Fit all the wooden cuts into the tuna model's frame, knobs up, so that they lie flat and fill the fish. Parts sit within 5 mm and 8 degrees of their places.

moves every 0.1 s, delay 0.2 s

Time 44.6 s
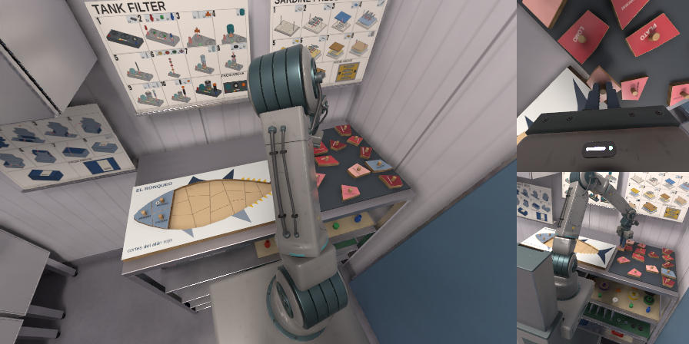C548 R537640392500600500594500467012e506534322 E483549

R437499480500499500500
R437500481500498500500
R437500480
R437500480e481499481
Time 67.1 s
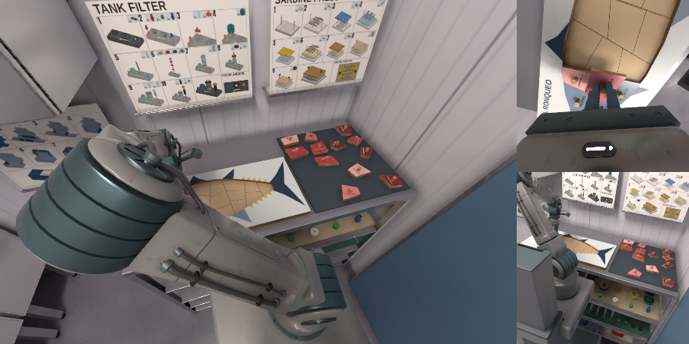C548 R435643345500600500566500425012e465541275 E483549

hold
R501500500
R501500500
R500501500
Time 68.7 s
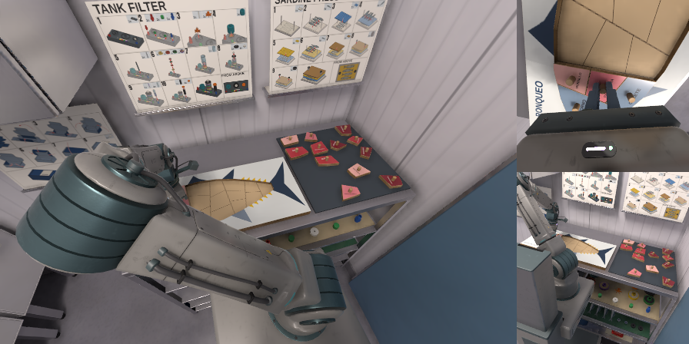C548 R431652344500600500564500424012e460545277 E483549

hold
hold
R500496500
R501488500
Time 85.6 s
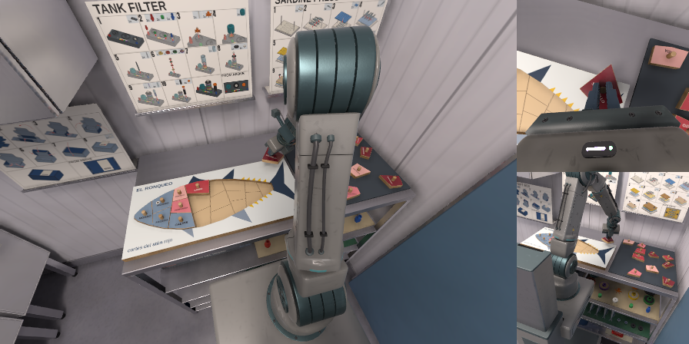C548 R506638393468588537575500566012e519525308 E483549

R442499461499481500500
R442500461499481500500
R442500461500481500500
R443500460500482501500
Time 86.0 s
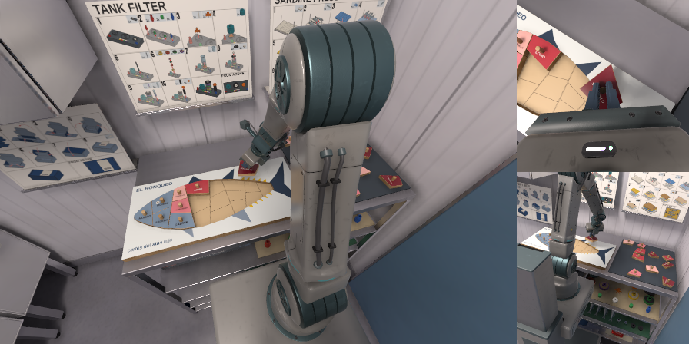C548 R481638376460588526555500584012e517523301 E483549

R444500461500482501500
R448502464500483500500
R455504469500485500500
R465508475499489500500
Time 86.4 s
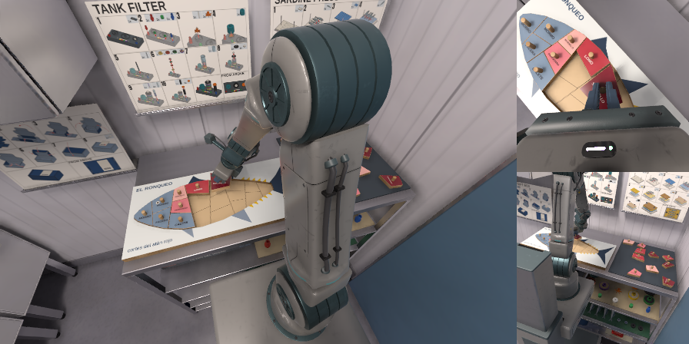C548 R458638360454588515531499595012e513523298 E483549

R474512481499491501500
R482514488500494501500
R489512493500496500500
R495507497
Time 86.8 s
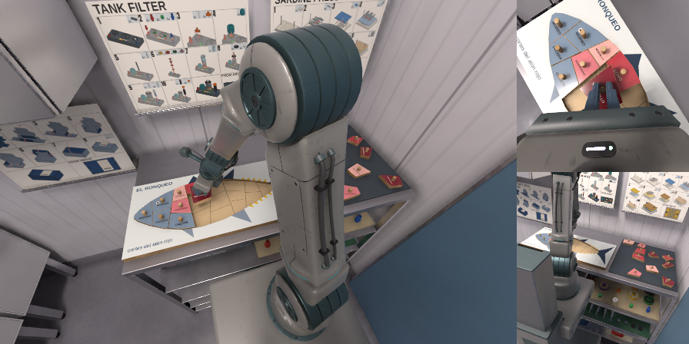C548 R446643351452587508517500598012e509524301 E483549

R499502499
hold
hold
R500503500e496501501
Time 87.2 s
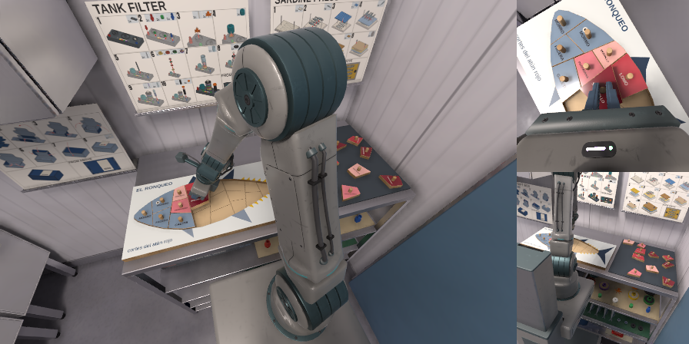C548 R444645350452588508516500599012e507525303 E483549

R500507500e495502504
R499510500e496503507
R500510501
R499508501
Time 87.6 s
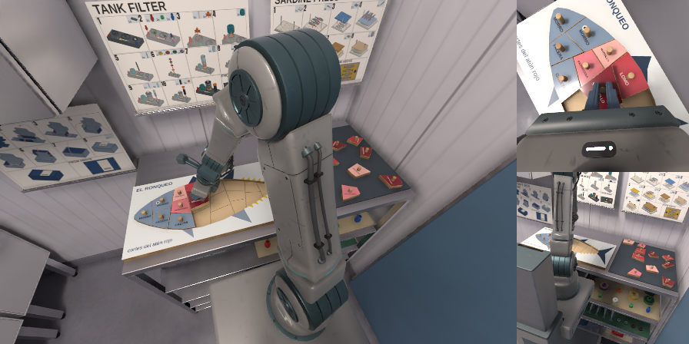C548 R444647350452588507516500599012e506526304 E483549

R497507501
R497505501
R499503501
hold
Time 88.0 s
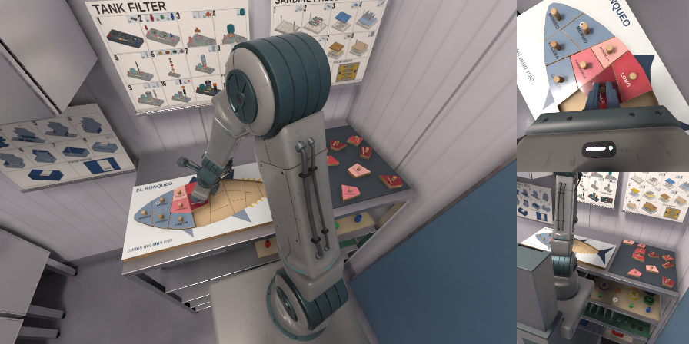C548 R443651351452588507516500599012e505527307 E483549

R501500500
hold
hold
R500500500500500500521
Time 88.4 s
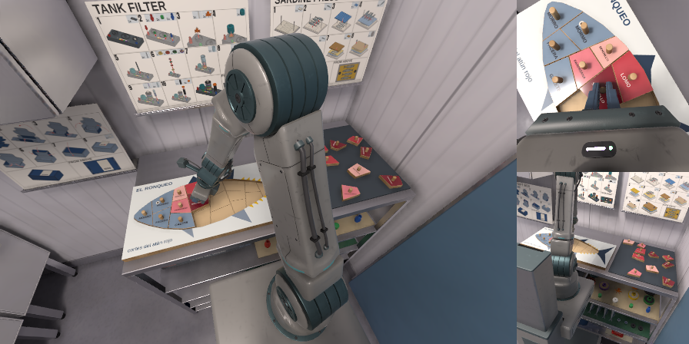C548 R444651351452588507516500599012e505527308 E483549

hold
hold
hold
R500499500
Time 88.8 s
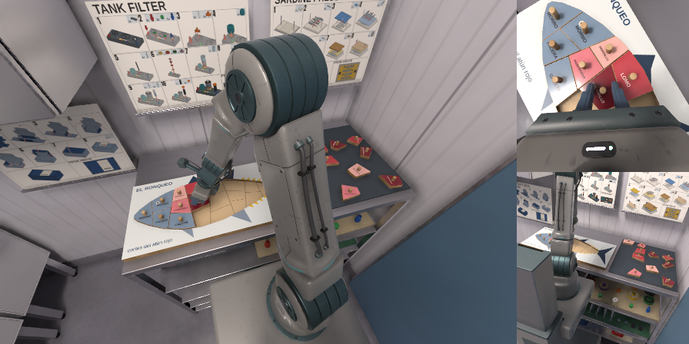C548 R443651351452588507516500599033e505528308 E483549

R500492500
R501484500
R507482501500503500500
R516484504500506499500
R529488508499510497500
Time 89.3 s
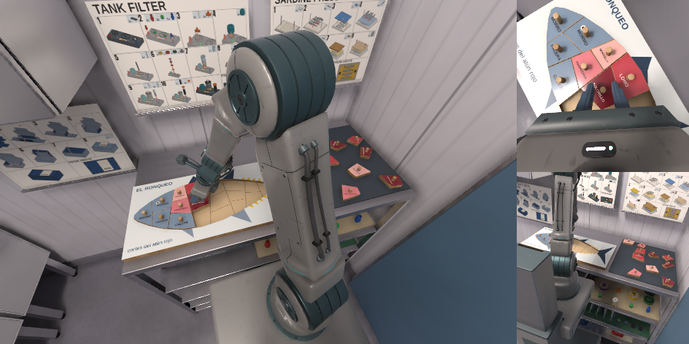C548 R445646351452588508517500598033e506525303 E483549

R541492512499514496500
R554497515499519495500
R564500517498522495500
R569501518497524495500
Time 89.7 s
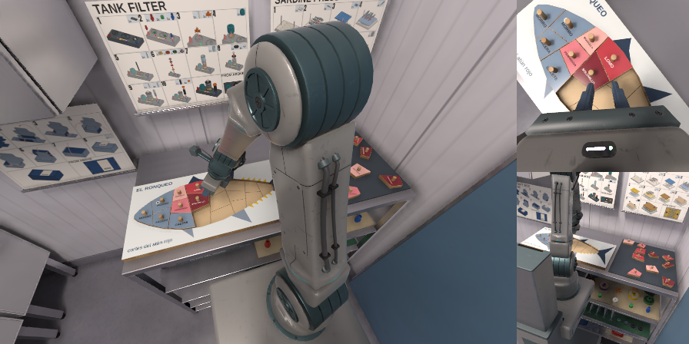C548 R461642356459590516537500593033e512522296 E483549

R569501518496524494500
R569501517496524494500
R569501517496524495500
R569501517495525495500
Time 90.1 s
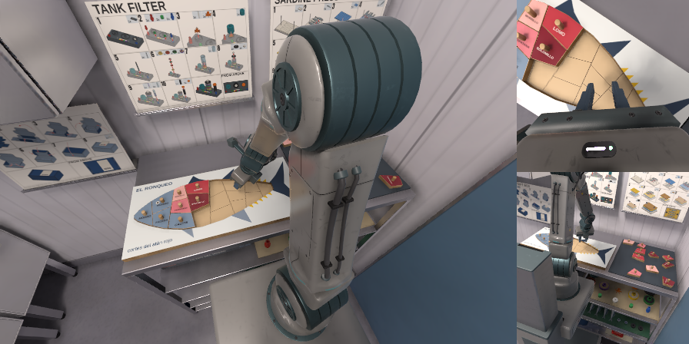C548 R490642363473593523566500575033e518521293 E483549

R569501517495525495500
R568501517495524496500
R569501516494524497500e498506521
R569501516494524497500
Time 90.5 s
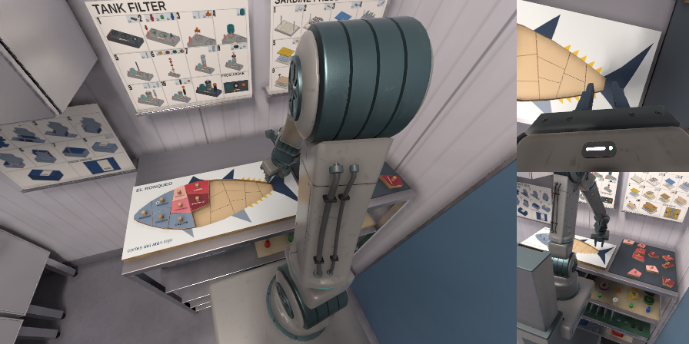C548 R519642370487596524588501547033e521521297 E483549

R567501516494524497500
R568501516494524498500
R568501516494524499500
R567501515494524499500
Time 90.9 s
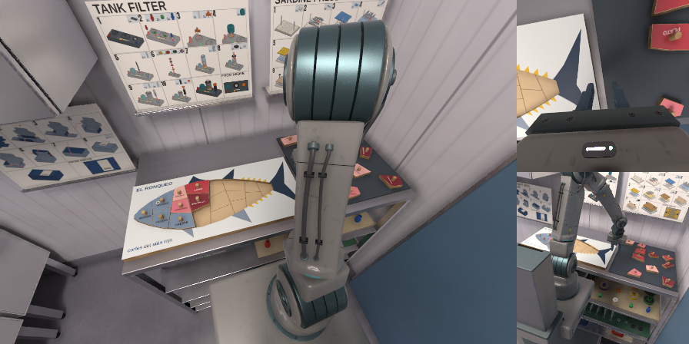C548 R548643377497598518599501513033e521525309 E483549

R566500514494524500500
R566500515494524500500
R565500515494523501500e518529543
R557500513495521501500e520529538
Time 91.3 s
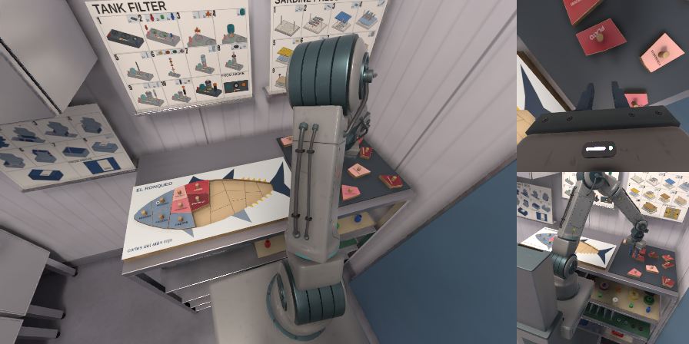C548 R576643383502600508597500477033e526534326 E483549

R548501510496518501500e521526530
R537503508497513501500
R527507506498509501500
R517508504499506500500
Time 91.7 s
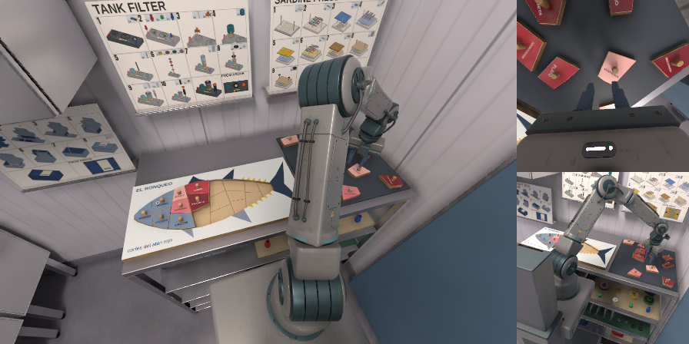C548 R597644388500600501588500453033e534546340 E483549

R510507502500504500500
R504504501
hold
R500500500
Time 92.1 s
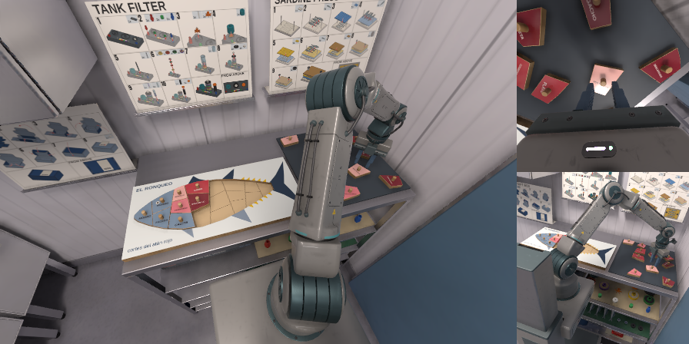C548 R603646389500600500585500447033e538550343 E483549

hold
R500501500
R499507500
R498514499
R499517499
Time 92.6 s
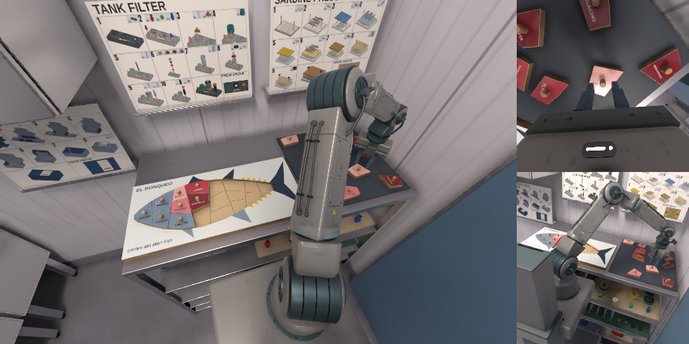C548 R603647389500600500585500447033e538550343 E483549

R500514500
R500509500
R500504500500500500467
hold
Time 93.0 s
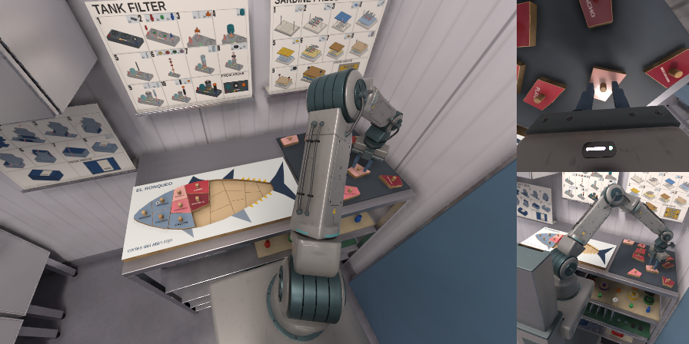C548 R602653389500600500585500447033e539552345 E483549

hold
hold
R500498500
R500491500
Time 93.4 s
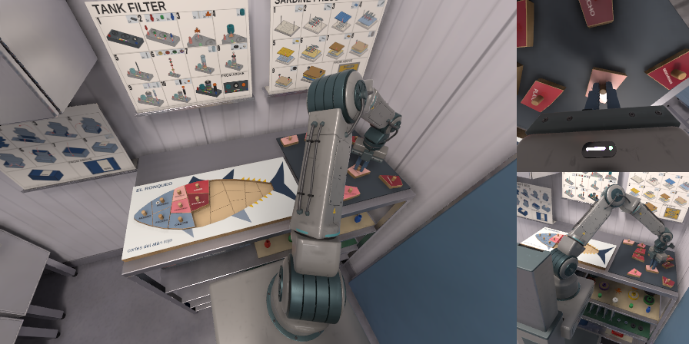C548 R602654389500600500585500447012e539552345 E483549

R499483500
R494478498500499500500
R488477495500497500500
R477478491500494500500
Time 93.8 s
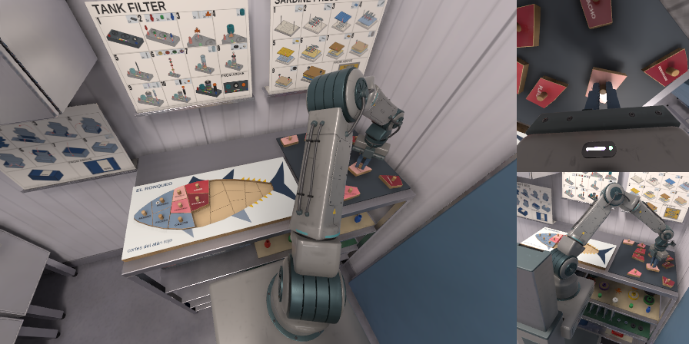C548 R601648389500600500585500448012e538549343 E483549

R465481488500491500500e475477478
R451487483500487500500e470474472
R441492480499485500500e469473466
R437496477499483500500e473474462
